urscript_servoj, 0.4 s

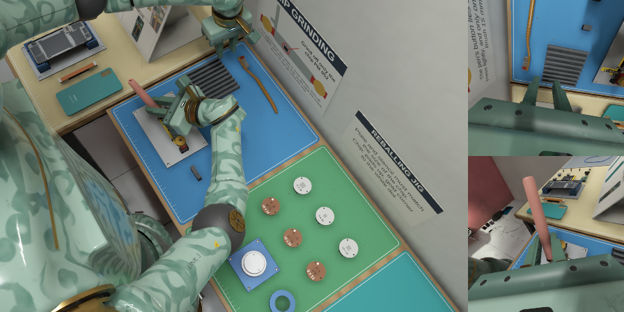R joints 50 -10 -78 47 -88 72 65, 317 217 84, -51 74 -45, 82 57 0, 19. L joints 58 29 -57 68 92 -110 -28, 547 250 102, -1 0 -100, -100 5 1, 27. Torso joints 405. Base. Camera 189 -283 990, 23 29 -93, 84 -55 3
servoj([0.8684, -0.1801, -1.3627, 0.8161, -1.5293, 1.2645, 1.1369]) # right
rq_move(212) # right
servoj([1.0130, 0.5060, -0.9906, 1.1855, 1.5998, -1.9113, -0.4908]) # left
rq_move(193) # left
set_torso([0.405])
set_base([0.000, 0.000, 0.0000])

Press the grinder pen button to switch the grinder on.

servoj([0.8687, -0.1836, -1.3616, 0.8087, -1.5283, 1.2651, 1.1301]) # right
rq_move(255) # right
set_base([0.000, 0.000, -0.0001])
